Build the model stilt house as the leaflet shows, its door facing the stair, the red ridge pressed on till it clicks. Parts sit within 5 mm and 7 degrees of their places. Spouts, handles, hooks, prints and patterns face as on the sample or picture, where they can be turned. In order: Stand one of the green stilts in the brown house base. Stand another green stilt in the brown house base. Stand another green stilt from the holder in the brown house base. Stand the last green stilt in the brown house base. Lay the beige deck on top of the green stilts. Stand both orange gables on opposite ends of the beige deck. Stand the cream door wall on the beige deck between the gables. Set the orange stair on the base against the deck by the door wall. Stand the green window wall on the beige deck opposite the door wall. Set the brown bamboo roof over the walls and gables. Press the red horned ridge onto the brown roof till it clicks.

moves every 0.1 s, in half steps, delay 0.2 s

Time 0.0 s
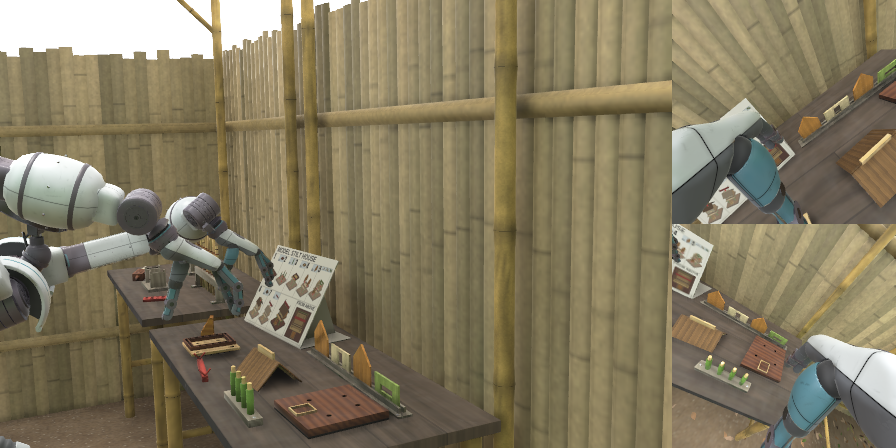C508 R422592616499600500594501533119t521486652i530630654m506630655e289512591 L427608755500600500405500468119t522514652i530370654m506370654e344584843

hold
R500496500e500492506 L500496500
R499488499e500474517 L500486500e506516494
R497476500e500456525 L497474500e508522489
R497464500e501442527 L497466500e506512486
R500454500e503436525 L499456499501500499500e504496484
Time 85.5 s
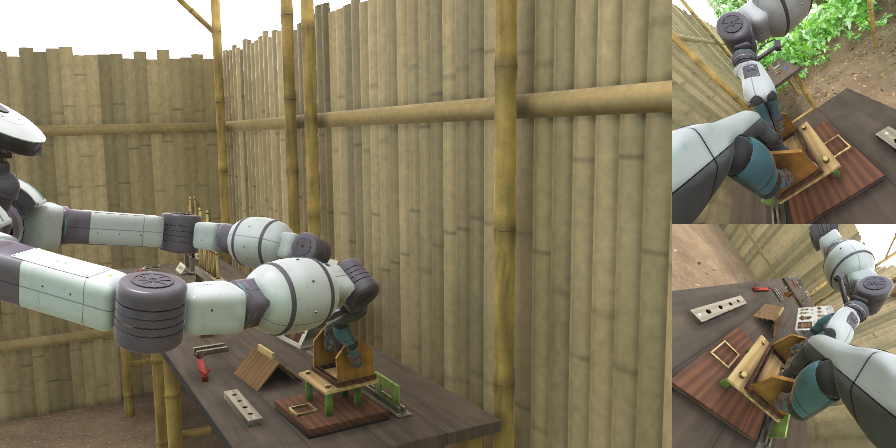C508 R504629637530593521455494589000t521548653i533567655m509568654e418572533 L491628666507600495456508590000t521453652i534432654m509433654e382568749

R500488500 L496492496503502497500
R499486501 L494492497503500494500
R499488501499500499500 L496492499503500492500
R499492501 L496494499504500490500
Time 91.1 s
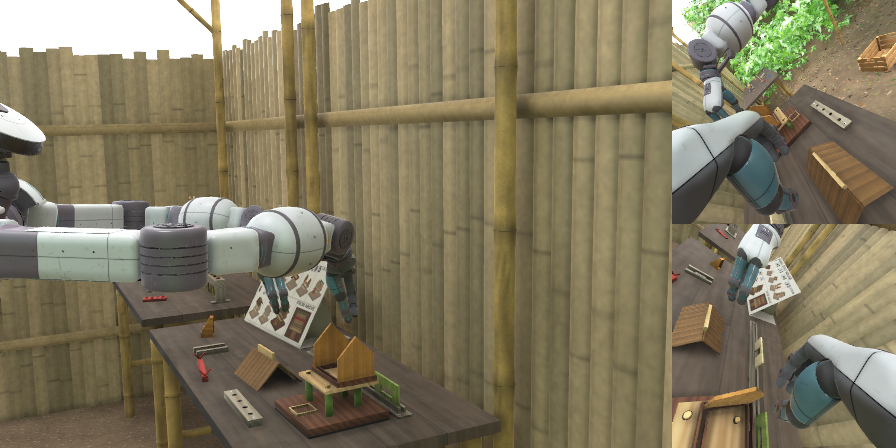C508 R501611671518598501518495598020t521538653i534578654m509578654e426550552 L450617726519598500470506595056t521480653i533404655m509404654e330562790

R494524571503538506500e509482559 L439516589503506497500
R494526571503538506500e509486568 L436518589503508497500
R494530571503538506500e504490566 L436520589503506497500
R494530571504538504500e504496572 L438518591503506497500
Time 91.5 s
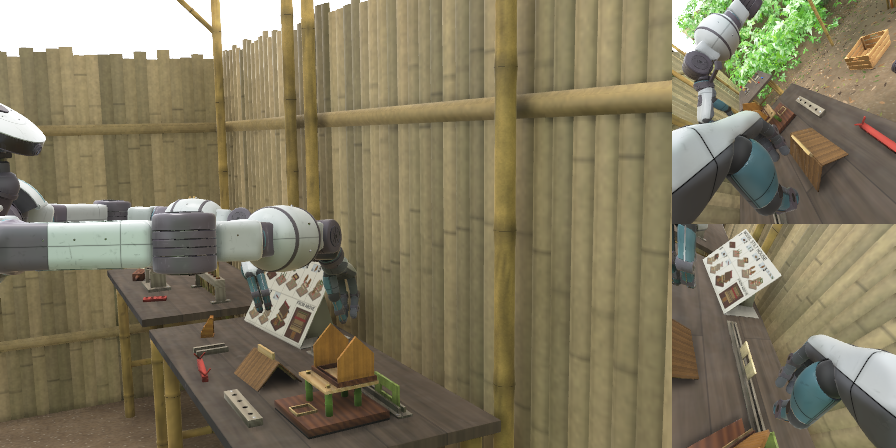C508 R499616686512599499545496589020t521538653i534578654m509578654e428547565 L437620745522598501475505597056t521480653i533404655m509404654e314561796

R493534569504538504500e503502574 L438520591503506497500
R493536569504538504500e500508576 L439520589503506497500
R494540571504538504500e497514582 L438522588503506497500
R494540571504538504500 L439518589504506496500
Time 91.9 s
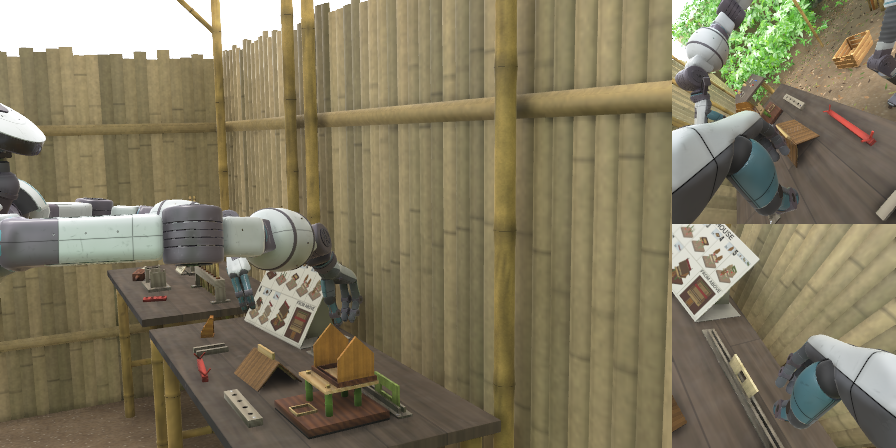C508 R498623701507600499568496574020t521538653i534578654m509578654e428547581 L424625764525597502479504598056t521480653i533404655m509404654e299560799

R493546569506538503500 L436522589503506497500
R493552566504536501500 L436520589503506497500
R493558558504532501500 L438522588503506497500
R496552541503524500500e485530561 L439522589503506497500
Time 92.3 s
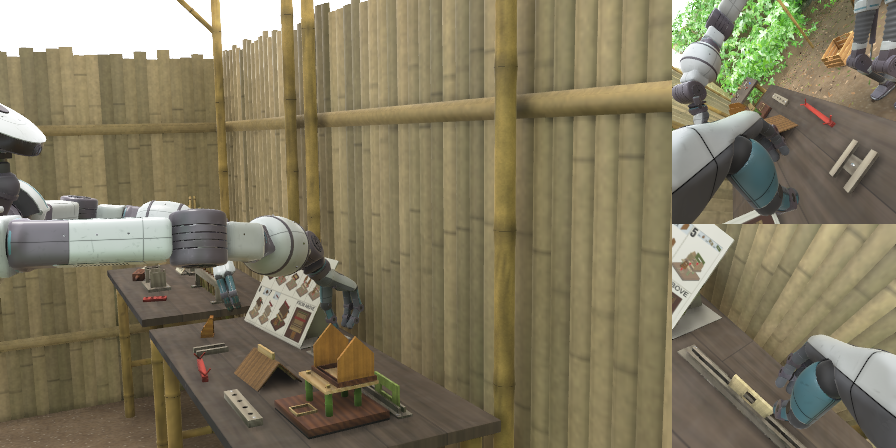C508 R496632716503600501585497553020t521538653i534578654m509578654e426552598 L411629783528596502484502599056t521480653i533404655m509404654e286558799

R497544523503514500500e490522538 L439524589503506497500
R501524510501506499500 L439524586503506497500
R499512501500502500500 L438526585504506496500
L444526582504506496500
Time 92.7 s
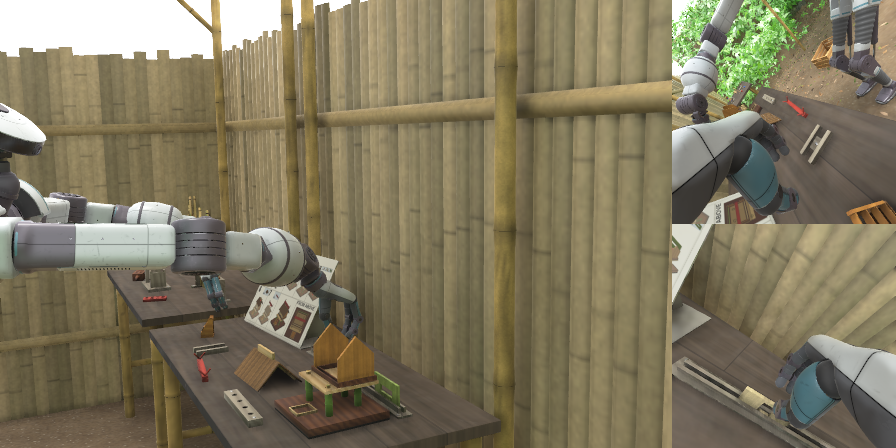C508 R496641722503600503591497542020t521538653i534578654m509578654e424558607 L398634802531595502489501599056t521480653i533404655m509404654e278556799

L448526575503504497500
L460526557501502499500
L476520538501502499500
R501502499 L489512517
